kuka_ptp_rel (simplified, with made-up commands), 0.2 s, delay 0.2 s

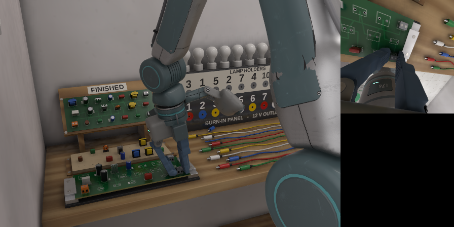R joints 7 16 130 -20 34 -151, 424 -94 31, 0 -19 -98, -33 -93 18, 19. Torso joints 41. Base. Camera -98 347 398, 75 -58 -32, -62 -78 -3

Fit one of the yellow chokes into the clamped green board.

PTP_REL {A1 -0.06, A2 -0.79, A3 -1.19, A4 0.38, A5 1.79, A6 -0.61}
